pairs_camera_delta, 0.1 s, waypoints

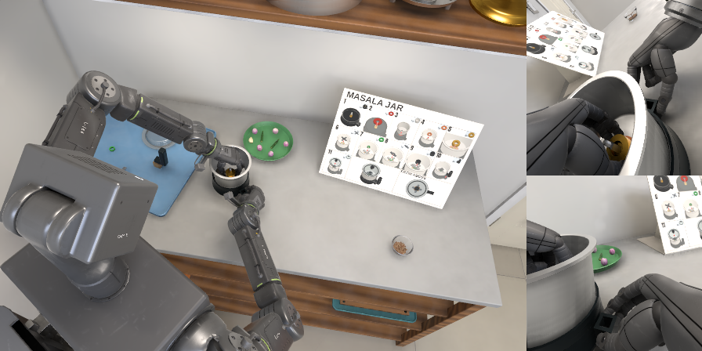R -60 57 1226, -46 -9 88, 80 -48 36, 16, tips 13 23 104, 20 52 106, 5 52 105, -8 36 47, -18 35 43. L -107 -10 1233, -5 55 83, -99 8 -11, 25, tips 12 -20 104, 20 -58 106, 5 -58 105, -8 -33 49, -18 -34 43. Base. Camera 1082, 5 -55 -83

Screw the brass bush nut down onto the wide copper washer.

R: position x=-1 y=+0 z=+0 rotation rx=+0.2 ry=-0.1 rz=-0.4 grip=-14 thumb thumb_x=+3 thumb_y=+18 thumb_z=-6 index index_x=-2 index_y=-10 index_z=-4 middle middle_x=-1 middle_y=-9 middle_z=-4 ring ring_x=+0 ring_y=+0 ring_z=+0 little little_x=+1 little_y=-1 little_z=+1 | L: position x=+0 y=-1 z=+1 rotation rx=-1.1 ry=+16.9 rz=+25.6 grip=-15 thumb thumb_x=+3 thumb_y=-20 thumb_z=-6 index index_x=-2 index_y=+12 index_z=-3 middle middle_x=+0 middle_y=+9 middle_z=-3 ring ring_x=+0 ring_y=+0 ring_z=+0 little little_x=+0 little_y=-1 little_z=-1 | base forward=+0 left=+0 turn_left=+0.0
